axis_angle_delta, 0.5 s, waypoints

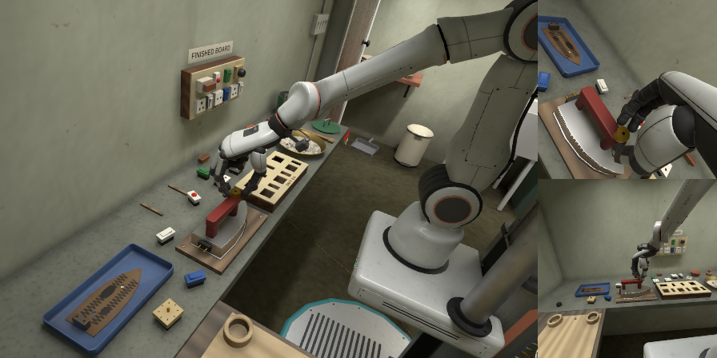R 536 124 140, 0 0 -100, 90 44 0, 31, tips 21 40 176, 34 92 178, 9 92 178, -14 57 93, -31 55 85. Camera 256 733 642, 26 -79 -56, -89 -41 17

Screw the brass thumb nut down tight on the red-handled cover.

position: -0.1 0.2 -0.1; gripper: 2.0; thumb: 0.0 0.5 0.0; index: 0.0 -0.6 0.0; middle: 0.0 -0.6 0.0; ring: 0.0 0.0 0.0; little: 0.0 0.0 0.0
